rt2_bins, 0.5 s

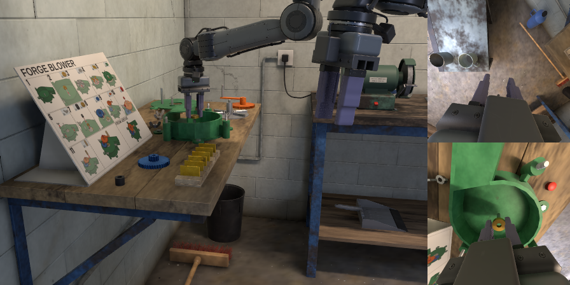R 288 -506 915, 0 0 -100, -100 -1 0, 28. L 260 243 1072, 12 1 -99, 9 -100 0, 39. Base. Camera 631 791 1217, -29 -91 -29, -95 30 0

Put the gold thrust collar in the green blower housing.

0 128 127 122 126 129 128 255 128 128 128 128 128 128 149 128 128 128
